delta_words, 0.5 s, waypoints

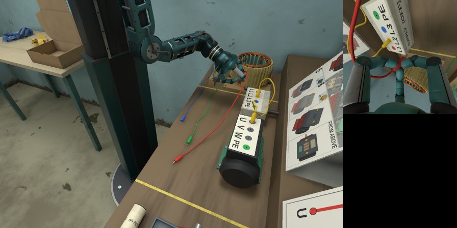R 280 451 742, 68 73 2, -28 24 93, 11, tips 0 -15 135, 11 6 135, -12 7 135. Base. Camera 1355, -3 65 76, 100 5 0

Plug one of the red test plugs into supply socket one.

R right 93 down 20 near 6 tipnear 6 ccw 4 tipright 2 close 11t500507497i493496495m508495495 B500500500
